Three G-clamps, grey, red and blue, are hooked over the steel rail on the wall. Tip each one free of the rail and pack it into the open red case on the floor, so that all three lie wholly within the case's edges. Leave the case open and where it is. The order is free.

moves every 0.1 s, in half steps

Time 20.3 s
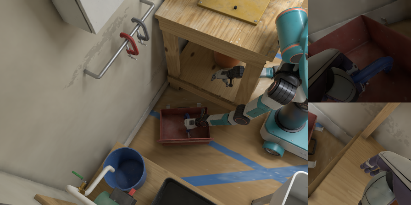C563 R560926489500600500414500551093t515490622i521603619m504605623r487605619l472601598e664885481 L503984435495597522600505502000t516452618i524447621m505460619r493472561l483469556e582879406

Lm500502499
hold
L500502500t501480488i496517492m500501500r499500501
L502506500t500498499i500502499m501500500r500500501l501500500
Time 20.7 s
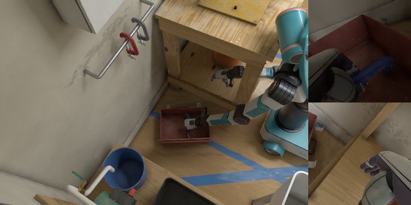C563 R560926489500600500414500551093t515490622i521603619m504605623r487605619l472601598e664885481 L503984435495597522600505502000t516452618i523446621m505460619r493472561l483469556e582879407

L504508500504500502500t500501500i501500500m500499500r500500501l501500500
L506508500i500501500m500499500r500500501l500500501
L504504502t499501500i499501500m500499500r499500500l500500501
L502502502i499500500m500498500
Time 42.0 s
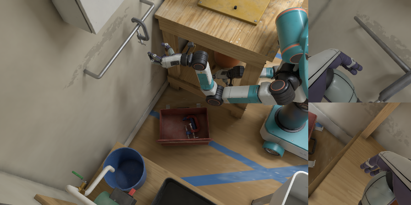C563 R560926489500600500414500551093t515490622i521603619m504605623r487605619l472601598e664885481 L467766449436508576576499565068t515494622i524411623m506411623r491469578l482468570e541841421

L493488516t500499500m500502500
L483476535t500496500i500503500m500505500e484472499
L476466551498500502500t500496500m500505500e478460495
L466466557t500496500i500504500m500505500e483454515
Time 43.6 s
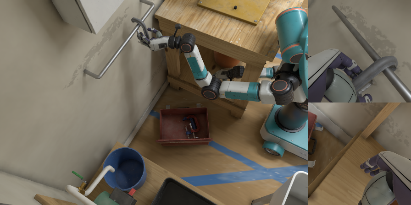C563 R560926489500600500414500551093t515490622i521603619m504605623r487605619l472601598e664885481 L453758470436509576576500565030t515479622i524433623m506435623r491469578l482468570e535827425

Lt500495500i500506500m500505500
Lt500495500i500506499m500505500
Lt500495500i500505499m500505500
Lt500495500m500505500
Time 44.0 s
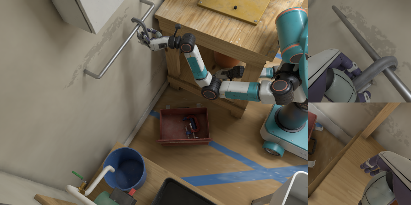C563 R560926489500600500414500551093t515490622i521603619m504605623r487605619l472601598e664885481 L453758470436509576576500565017t515473622i524440622m506441623r491469578l482468570e535827425

Lt500495500m500505500
Lt500494500m500505500
Lt500494500m500505500
Lt500494500
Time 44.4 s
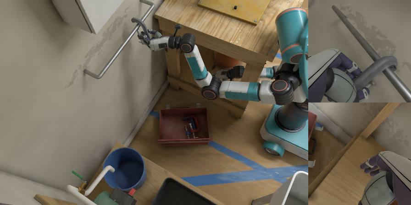C563 R560926489500600500414500551093t515490622i521603619m504605623r487605619l472601598e664885481 L453758470436509576576500565007t515466622i524441622m506447623r491469578l482468570e535827425

Lt500494500
Lt500495500i500496501
Lt500495500
Lt500495500
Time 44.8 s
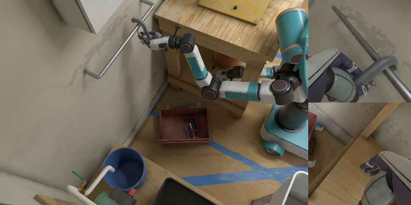C563 R560926489500600500414500551093t515490622i521603619m504605623r487605619l472601598e664885481 L453758470436509576576500565002t515460622i524437623m506448623r491469578l482468570e535827425

Lt501492496i499503499m500504498r500500499
L502496500t503476487i498513497m499513493r501501496l501500498
L504488498t506464475i497521493m498521487l502501496
L508476496500500498500t506464473i497520492m498522485r500501496
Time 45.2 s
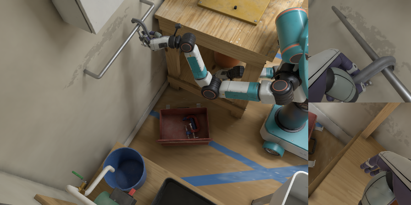C563 R560926489500600500414500551093t515490622i521603619m504605623r487605619l472601598e664885481 L453757469436509576576500565000t517452619i523443622m505453621r492470574l483469567e535826425

L512466494498500498500i497520491r500501496l502500496
L516460493498500498500t505466474i495520491m498517489r500501496l502500496
L518460491498500494500t505466475i494520491m498514492r500501496l501500496
L522462489496500492500t505468477i494522490m499511494r500501496l501500496
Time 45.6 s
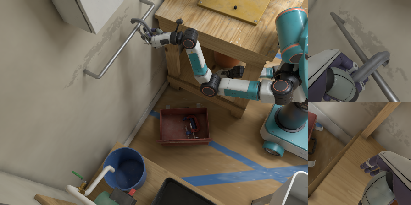C563 R560926489500600500414500551093t515490622i521603619m504605623r487605619l472601598e664885481 L457750468436513576576498565000t517449617i525444621m505459618r492471568l483469561e533820426

L529464485494500490500r500501496
L533468481492500488500r499500496l500500497
L535464479492500488500t506468476i494523489
L535464479494500488500m499509494
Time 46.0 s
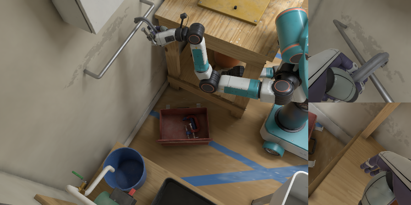C563 R560926489500600500414500551093t515490622i521603619m504605623r487605619l472601598e664885481 L464743464437523575576495565000t516449617i524444621m505459618r492471563l482469557e532811427

L531468485494500490500
L524476489496500494500i495524489e496470494
L512486494498500496500m499509495
L504494496
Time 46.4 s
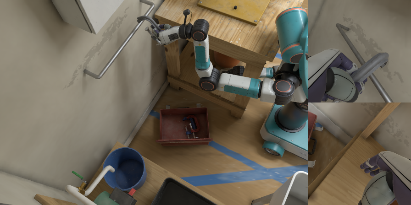C563 R560926489500600500414500551093t515490622i521603619m504605623r487605619l472601598e664885481 L468740462439528574575493565000t516449617i523443622m505459619r492471563l482469557e531805426

Li495525488
Lm499508495
L504496498
L514498491
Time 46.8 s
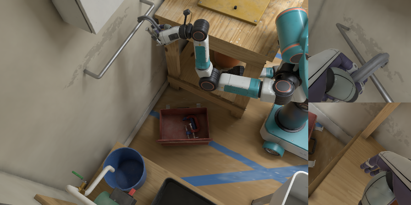C563 R560926489500600500414500551093t515490622i521603619m504605623r487605619l472601598e664885481 L468740461439528574575493565000t516449617i524445621m505459619r492471563l482469557e531805426

L525500485
L539506477i495525488
L549518472498502500500m499507495
L535550475494504498500
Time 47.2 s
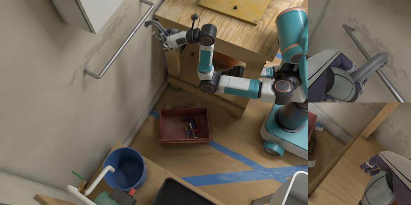C563 R560926489500600500414500551093t515490622i521603619m504605623r487605619l472601598e664885481 L477744456439528574576493565000t516449617i523444621m505460619r492471562l482469556e531809425

L513582485492506496500m499507496
L496600492492506496500i496526487m499506496e511586470
L492600496490506496500t507469478i496525488m498514489e515586465
L490600494490508496500e521582467
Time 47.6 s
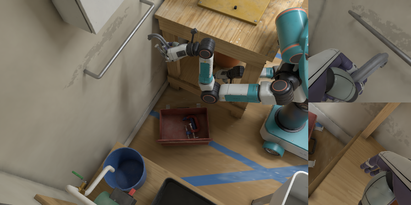C563 R560926489500600500414500551093t515490622i521603619m504605623r487605619l472601598e664885481 L476766455444535575579496562000t515449618i523444621m505461618r492471562l482469556e533827419

L492600496490508496500t507469477i496525488e527580469
L492600494490506496500t507468476e531576467
L492598496492506496500e535572465
L492600496490508494500
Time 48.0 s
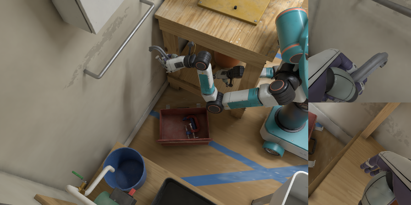C563 R560926489500600500414500551093t515490622i521603619m504605623r487605619l472601598e664885481 L474790454449542575582497557000t516449618i523444621m505461618r492471562l482469556e540844412

L494600494488508494500
L498600492488508496500
L502600494488508494500t507469477
L504598492488508494500e544548456
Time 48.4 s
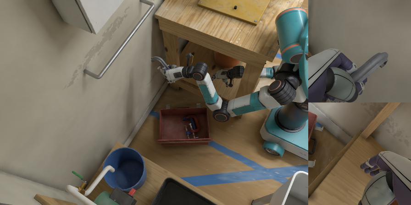C563 R560926489500600500414500551093t515490622i521603619m504605623r487605619l472601598e664885481 L473814453456551574585499552000t516449618i523444621m505461618r492471562l482469556e550858404

L506598492486510495500e544544452
L510598490486510495500e544540456
L512598490486510495500e544536458
L516596489484512493500e544530458
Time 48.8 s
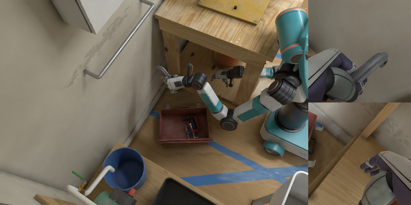C563 R560926489500600500414500551093t515490622i521603619m504605623r487605619l472601598e664885481 L476837450464561571589500545000t516449618i523444621m505461618r492471562l482469556e560867394

L520596489482512493500e542524458
L522596489482512493500e542522458
L524596487482512493500e541518460
L526592487482514493500e539514461
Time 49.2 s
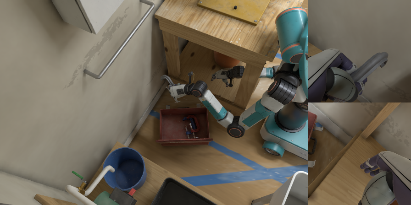C563 R560926489500600500414500551093t515490622i521603619m504605623r487605619l472601598e664885481 L481860448475572565593501536000t516449618i523444621m505461618r492471562l482469556e570872385

L530592487482514491500e535512461
L532592487480514491500
L532592487480514493500
L532590487480514493500t507469478i496526487m498513490
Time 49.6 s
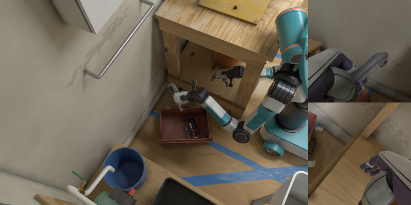C563 R560926489500600500414500551093t515490622i521603619m504605623r487605619l472601598e664885481 L488882445486582555597499526000t516449618i523444621m505461618r492471562l482469556e578874377

L531592485480514491500
L534592487480516491500
L532592487482514493500
L530592487482512493500e519500481
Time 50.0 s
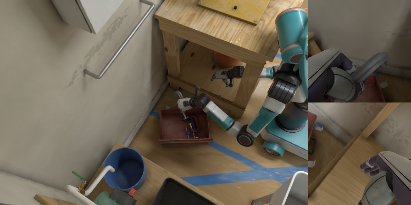C563 R560926489500600500414500551093t515490622i521603619m504605623r487605619l472601598e664885481 L495904441498590543599495515000t515449618i523445621m505461618r492471563l482469556e583875372

L530594487484512493500e515500485
L530594489486512495500e518504493
L528596491486510495500e516506499
L526594491488508496500
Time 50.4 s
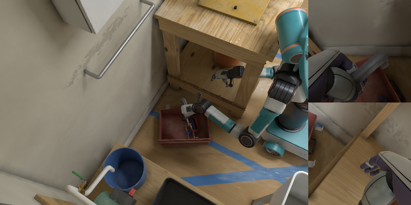C563 R560926489500600500414500551093t515490622i521603619m504605623r487605619l472601598e664885481 L502926439505594533599492508000t515449618i523445621m505461618r492471563l482469556e587876371

L526596491490508496500
L526596491490506496500
L524594491490506498500
L522592491492506498500
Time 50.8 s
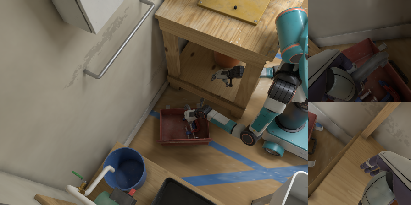C563 R560926489500600500414500551093t515490622i521603619m504605623r487605619l472601598e664885481 L508949437510596525599489503000t515449618i523445621m505461618r492471563l482469557e590878374

L520590491494504498500
L516580495496502498500t508469478
L512568498
L510556498i496526487
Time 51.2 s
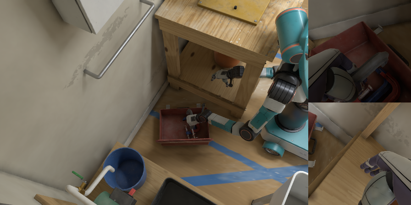C563 R560926489500600500414500551093t515490622i521603619m504605623r487605619l472601598e664885481 L511967435512597523599488501000t516449618i523445621m505461618r492471563l482469557e589880381

L512548496
L512538500
L516530499t508470478
L516522499
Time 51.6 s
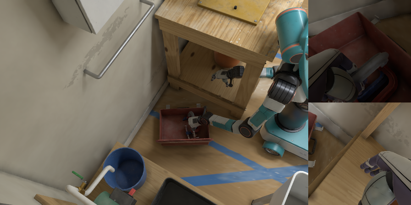C563 R560926489500600500414500551093t515490622i521603619m504605623r487605619l472601598e664885481 L514976436511597523599488501000t516449618i523445621m505461617r492471562l482469556e590881387

L512520498
L508512498
Lm498513490
hold
hold
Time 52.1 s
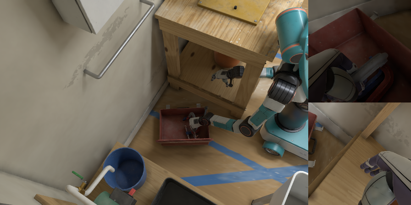C563 R560926489500600500414500551093t515490622i521603619m504605623r487605619l472601598e664885481 L515978435511597522599488502000t516449618i523445621m505462617r492471562l482469556e590881388

L504506500t504483491i498514495m499507495r500500501
L508510500t500499500i500499500m500499500r501500500l501500500
L510510500502500500500t499500500r500500501l499500500
L508510498t499500499i499500500m500499500r499500500l499500500
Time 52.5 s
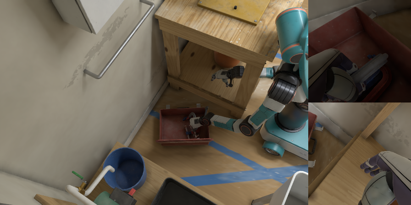C563 R560926489500600500414500551093t515490622i521603619m504605623r487605619l472601598e664885481 L517980436511597522599488501000t517451619i524442622m505460618r493472561l482470556e591882389

L506508498t499500499i499501500m500499500r499500501l500500501
L506506498t499500499i499500500m500498500l501500500
L506506498t498504500i500496500m500494501r500500502l501500501
Lt498513502i501489501m501483504r500500507l501500505
